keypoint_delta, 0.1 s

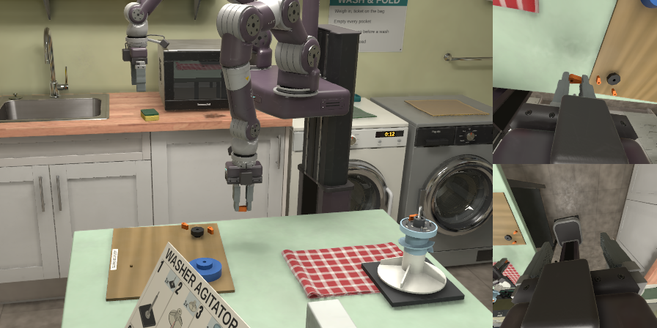R -340 405 1870, 0 100 0, -32 0 95, 94. L 4 653 1483, -1 100 0, -98 -1 -17, 23. Base. Camera 761, 1 34 94, 100 -2 0

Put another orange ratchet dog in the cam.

R500500500 L550483478524500505479499490 B500500500
